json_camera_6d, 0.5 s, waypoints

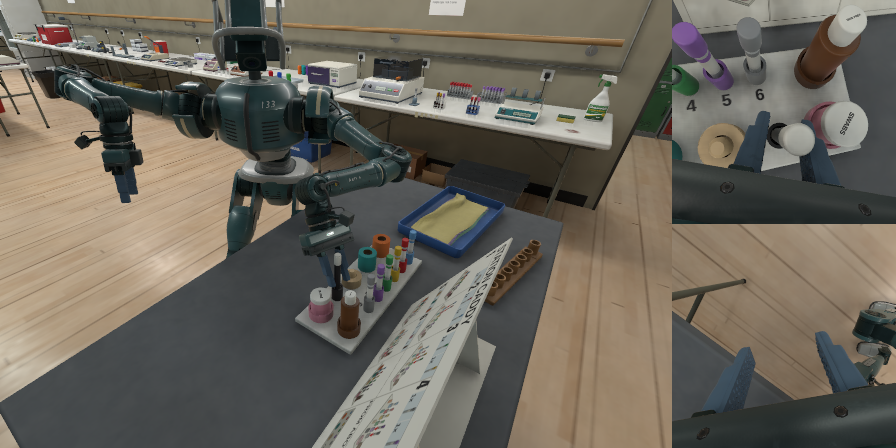R -541 -79 878, -3 92 39, -26 -38 89, 60. L 6 124 764, 28 96 9, -84 29 -45, 28. Base. Camera 1333, 1 -84 -55
{"right": {"position": [-0.541, -0.079, 0.878], "rotation": [-0.965, 0.079, -0.252, -0.263, -0.382, 0.886], "gripper": 0.060}, "left": {"position": [0.006, 0.124, 0.764], "rotation": [0.458, -0.050, -0.888, -0.844, 0.289, -0.452], "gripper": 0.028}, "base": [0.000, 0.000, 0.000]}

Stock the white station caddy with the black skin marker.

{"right": {"position": [-0.540, -0.079, 0.877], "rotation": [-0.967, 0.073, -0.245, -0.254, -0.383, 0.888], "gripper": 0.060}, "left": {"position": [0.003, 0.113, 0.762], "rotation": [0.457, -0.049, -0.888, -0.844, 0.289, -0.451], "gripper": 0.032}, "base": [0.000, 0.000, 0.000]}
